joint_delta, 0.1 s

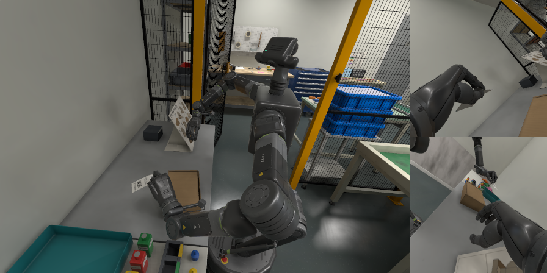R joints 97 48 -128 97 -11 41 74, 395 -119 931, -4 36 -93, -10 93 37, 40, tips 15 19 125, 21 74 125, 4 74 125, -12 75 122, -28 77 109. L joints -22 87 -20 100 47 59 24, 399 358 1004, 68 -60 -43, -33 27 -90, 0, tips 14 -40 124, 23 -49 125, 6 -52 125, -10 -43 56, -22 -42 51. Torso joints 346. Base. Camera 102 849 1523, 20 -85 -49, -96 -26 5

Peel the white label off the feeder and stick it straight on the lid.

R527400502483495474558500t500500500i500499500m500500500r500500500l500500500 L511452487527483500550500t503486495i498506498m500505498r500500500l501501501
